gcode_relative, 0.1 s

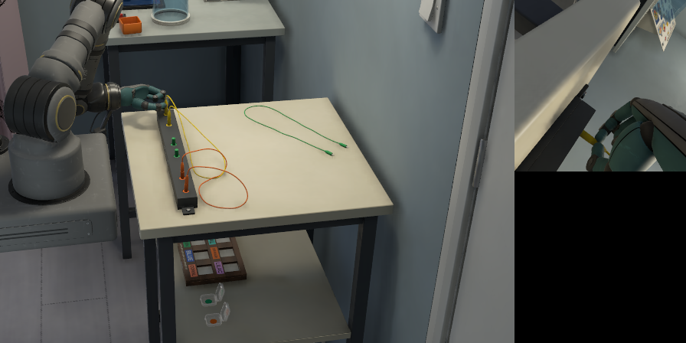R 327 360 53, 86 -48 -16, 50 86 8, 0, tips 13 32 90, 16 45 92, 6 37 53. Base. Camera 131 -1402 965, 19 83 -52, 98 -21 3

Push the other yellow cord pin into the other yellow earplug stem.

G91 G1 X-0.6 Y0.7 Z-0.8 A0.0 B0.0 C0.0 S0.5
